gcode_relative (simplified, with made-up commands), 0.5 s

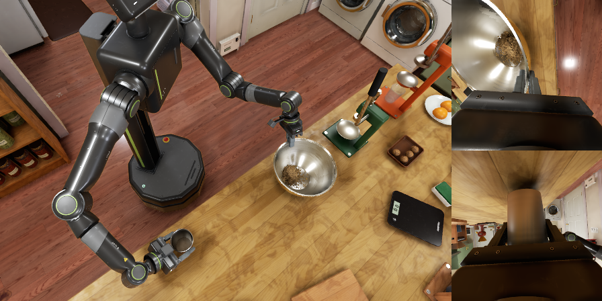R 395 -538 937, 46 75 -48, -85 52 0, 74. L 685 -29 982, 29 -24 -93, -55 75 -37, 8. Camera 540 -701 1984, -9 48 -87, 95 29 6

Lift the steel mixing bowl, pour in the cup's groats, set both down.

T1 G91 G1 X-0.7 Y0.4 Z-17.4 A0.0 B0.0 C0.0 S64.9
T2 G91 G1 X-0.9 Y1.0 Z-10.1 A0.0 B-0.2 C0.5 S0.0
